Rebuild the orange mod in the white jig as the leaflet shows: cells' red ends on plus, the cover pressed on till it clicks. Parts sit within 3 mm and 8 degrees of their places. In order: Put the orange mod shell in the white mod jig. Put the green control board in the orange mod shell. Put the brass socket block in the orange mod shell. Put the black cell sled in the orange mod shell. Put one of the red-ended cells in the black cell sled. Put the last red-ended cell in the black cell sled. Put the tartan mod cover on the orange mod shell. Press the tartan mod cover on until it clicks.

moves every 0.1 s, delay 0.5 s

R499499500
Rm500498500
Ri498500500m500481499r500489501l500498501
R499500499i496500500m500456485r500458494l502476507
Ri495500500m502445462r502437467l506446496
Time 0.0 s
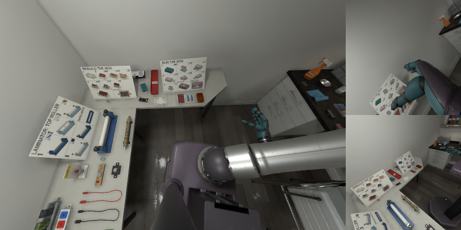C563 R615649328434501575575498566096t515488623i521606624m504606625r487607622l472604602e619566268

Rm502459456r503450448l507439468
Ri498500500m502483469r502477457l505462455
Rl501489465
Rm500499494l500500486
Rm500500496r500500498l500502495
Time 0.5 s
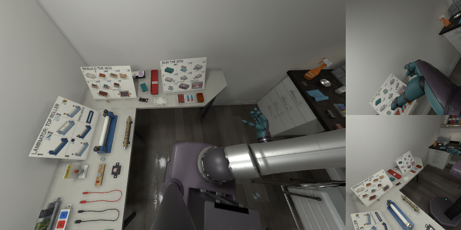C563 R615649328434501575575498566080t515488623i517606624m504561609r488562613l474576609e619566268

R496497505498501498500m500500497r500500498l500501497
R493494512494501495500r500500498
R488500524489503490500r500500498
R482511536483504486500t500501500i500499500r500501497l501500499
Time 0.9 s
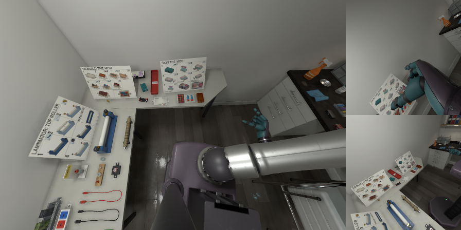C563 R615650328434501575575498566072t515488623i515605624m506544577r490539570l478538563e619566267

R476526547479506483500t500511502i500490502r500501498
R472536553477507482500t500514503i500487503m500500499r500501498l501500499
R469542556477509484500t500507501i500493501r500500499
R467544556479510486500t500510501i500489501m500500499r500500499l500500499
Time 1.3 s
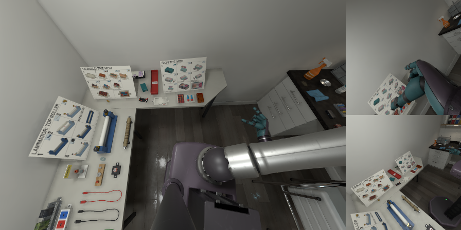C563 R613649331435508576576498565072t515488623i515606624m506544575r490539568l478539560e616562270

R465545556482511489500t501520501i501479501m500500497r500500497l500500497
R463546556485513491500t500501500i500498500m500500501r500500501l500500501
R462547556489514494500t499492498i499510498
R461547555493516497500t499487498i499515498r500500502l500500502
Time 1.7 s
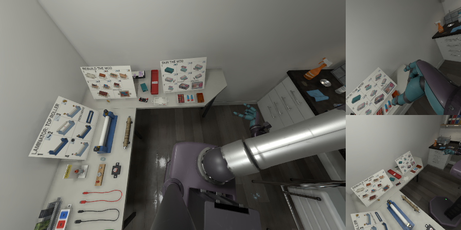C563 R606660347445537575580498560054t515499625i515594626m506544574r490540566l479539559e609558283

R461548555496518499500
R461548554497519499500
R462547555495519498500
R463547556491519497500
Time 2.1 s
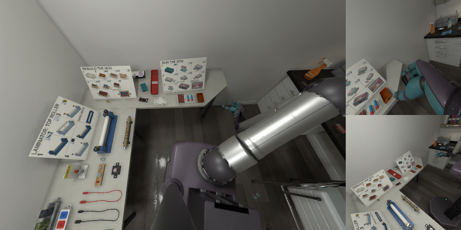C563 R596675366460555573587499549046t515505626i516588627m506544574r490540566l479539559e604564303

R466545557484518496500
R467544556478517496500
R471540552475514496500
R475536544475511497500
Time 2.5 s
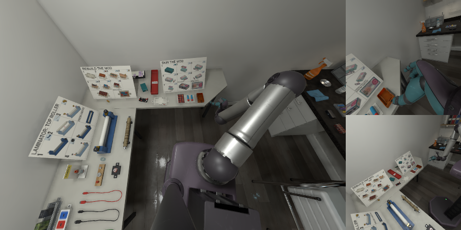C563 R584691384475559577595499532056t515498624i515595625m506544575r490540566l478539560e595580324

R481529532480507499500
R488522519486505500500
R494515509492502500500
R499508503496501500500
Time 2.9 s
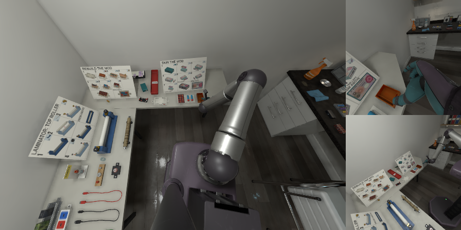C563 R575707401492575566599499514056t515498624i515595625m506544575r490540566l478539560e577590337

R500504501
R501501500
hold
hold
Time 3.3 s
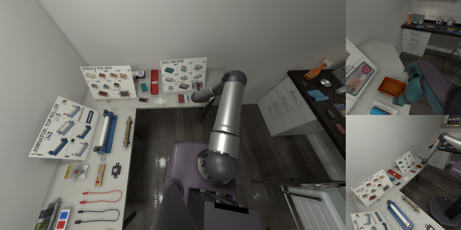C563 R570716409497586551600500507056t515498624i515595625m506544575r490540566l478539560e568597342

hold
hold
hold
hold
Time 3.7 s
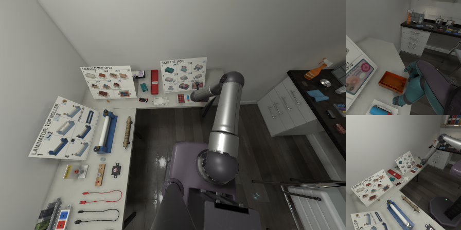C563 R569717410497586550600500507056t515498624i515595625m506544575r490540566l478539560e568598342

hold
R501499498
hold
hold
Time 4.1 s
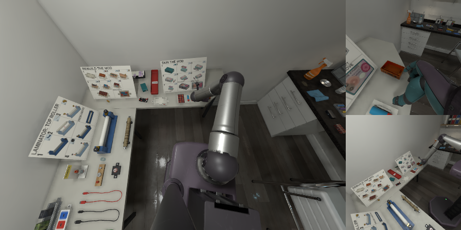C563 R570717410497586550600500507056t515498624i515595625m506544575r490540566l478539560e568598342

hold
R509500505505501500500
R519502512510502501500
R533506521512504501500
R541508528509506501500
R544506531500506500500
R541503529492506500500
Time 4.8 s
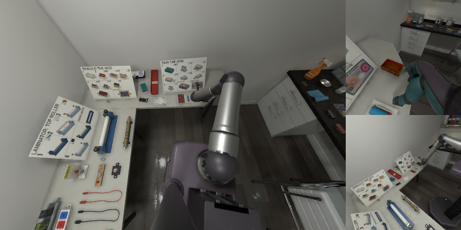C563 R570717410497586550600500507056t515498624i515595625m506544575r490540566l478539560e568598342

R529504521489504500500
R517506512
R508507504495501500500
R504504502
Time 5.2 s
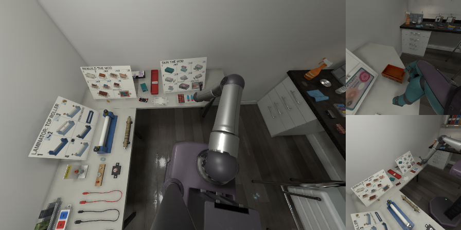C563 R580719417499581559600500502056t515498624i515595625m506544575r490540566l478539560e571605342

R502502500
hold
hold
hold
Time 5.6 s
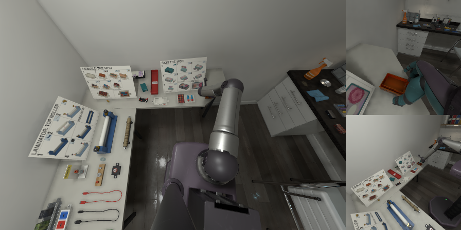C563 R589721424501586551600500498056t515498624i515595625m506544575r490540566l478539560e573610342

hold
hold
hold
R501504502
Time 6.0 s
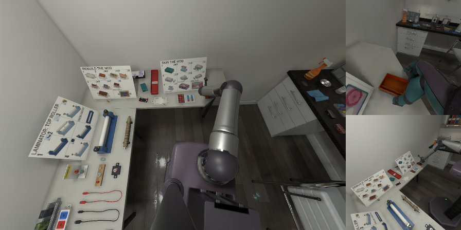C563 R590722424501587550600500497056t515498624i515595625m506544575r490540566l478539560e573611342

R501509505
R501515508500501500500
R501518510
R501517509
R501514507
R500509505
R500505503
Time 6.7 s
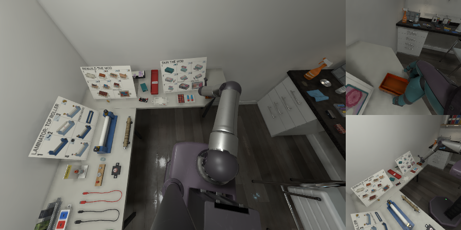C563 R590725426502587550600500497056t515498624i515595625m506544575r490540566l478539560e572614342

R500503501
hold
hold
Rt500505500i500495500
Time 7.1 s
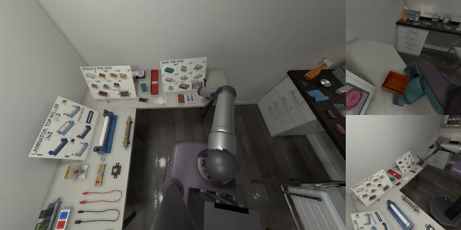C563 R590730429502587550600500496056t515498624i515595625m506544575r490540566l478539560e570622342

hold
R500499499t500505500i500495500
Rt500505500i500495500
Rt500505500i500495500
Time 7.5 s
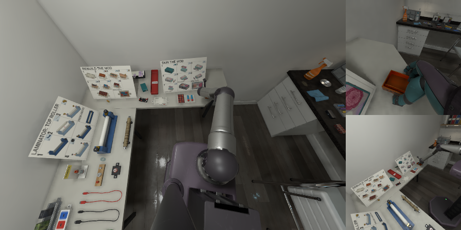C563 R590731429502587550600500496054t515499624i515594625m506544575r490540566l478539560e569623342

Rt500505500i500495500
Rt500504500i500495500
Rt500504500i500495500
Rt500504500i500495500
Rt501500500i500499500
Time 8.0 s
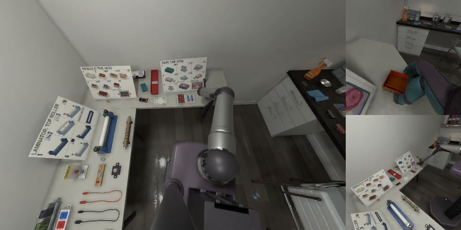C563 R590731429502587550600500496044t515506624i515587625m506544575r490540566l478539560e569623342

Rt500505500i500495500m500500499r500500499l500500499
Rt501510499i501490499m500500497r500500497l501500497
Rt500513499i501487499
Rm500500497r500500497l501501497
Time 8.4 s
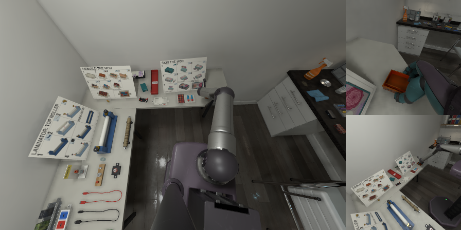C563 R590731429502587550600500496039t515509624i515582625m506544575r490540566l478539560e569623342

Rt501514499i501486499m500500497r500500497l501500498
R500497499m500500497r500500497l500500498
R500495499m500500497r500500497l500500498
R500490499m500500497r500500497l500500498
R501487499
R501484499m500500497r500501498l500501498
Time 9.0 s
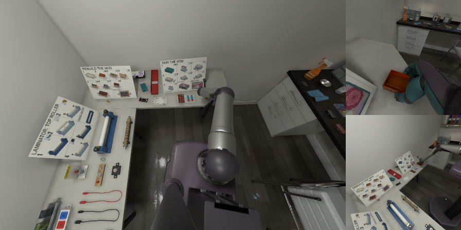C563 R590731429502587550600500496037t515511624i515581625m506544571r490540563l479540556e569623342

R501484499
R500487498m500500497r500501498l500501498
R500489499
hold
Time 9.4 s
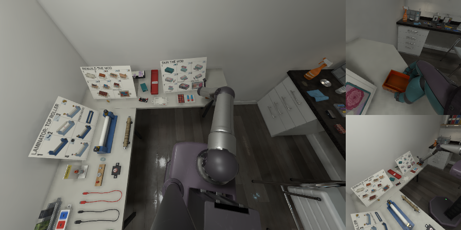C563 R590728429502587550600500497037t515510624i515580626m506544567r490540559l479540553e570621342

Rm500501499r499502499l500501500
R501497499
hold
hold
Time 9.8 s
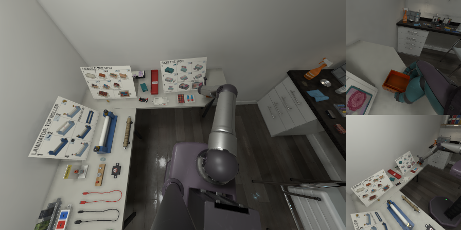C563 R590725429502587550600500496037t515510624i515580626m506544564r490541557l478541552e571617342

R500499499
hold
hold
hold
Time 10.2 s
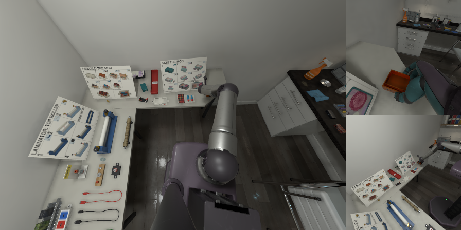C563 R590724429502587550600500496037t515510624i515580626m506545563r490542556l478542551e571616342

R491494498500497500500
R480490498500494500500
R465488497500489500500
R452490496500484500500
R441493494500479500500
R432495492500474499500
